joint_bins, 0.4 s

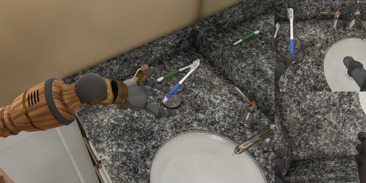R joints 53 0 61 0 -114 -90, 700 -237 202, 0 0 -100, 0 100 0, 126, tips 0 -75 145, 23 74 147, 0 74 147, -23 74 147. L joints -12 34 127 23 -56 104, 543 309 170, 80 -12 -58, -15 -99 0, 86, tips 0 52 145, 23 -101 131, 0 -51 147, -23 -98 133. Torso joints 917. Camera 250 -154 879, 26 57 -77, 87 -48 -6

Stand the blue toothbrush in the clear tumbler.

129 128 127 128 128 128 255 128 128 128 128 128 128 128 128 128 128 128 128 129 126 127 128 128 126 173 128 128 128 128 128 128 128 128 128 128 129 129 128
